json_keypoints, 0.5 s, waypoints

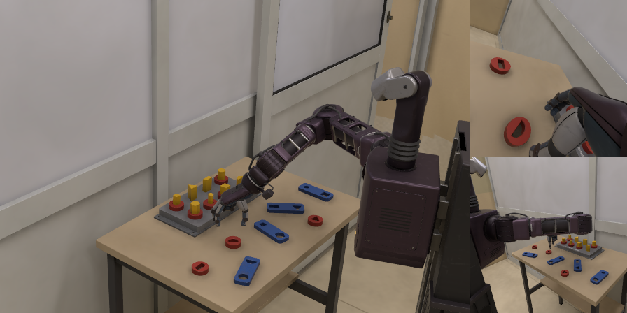R 463 -156 60, 1 -1 -100, 97 24 0, 55, tips 12 5 105, 20 73 105, 5 74 105, -8 34 55, -18 32 50. Base. Camera 111 1399 1051, 20 -87 -44, -97 -24 5
{"arm": {"points": [462.2, -155.0, 179.7, 426.3, -164.8, 59.6, 499.5, -146.6, 59.9], "thumb": [12.1, 5.4, 104.6], "index": [20.2, 73.4, 105.4], "middle": [5.2, 73.5, 105.4], "ring": [-8.3, 33.7, 55.4], "little": [-18.0, 32.4, 50.0]}, "base": [0.0, 0.0, 0.000]}

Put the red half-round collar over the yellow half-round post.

{"arm": {"points": [448.7, -137.5, 163.0, 412.1, -147.1, 42.9, 485.7, -129.2, 43.0], "thumb": [12.1, 5.3, 104.5], "index": [20.2, 72.6, 105.4], "middle": [5.2, 73.7, 105.4], "ring": [-8.3, 33.7, 56.0], "little": [-17.5, 32.4, 49.3]}, "base": [0.0, 0.2, 0.001]}
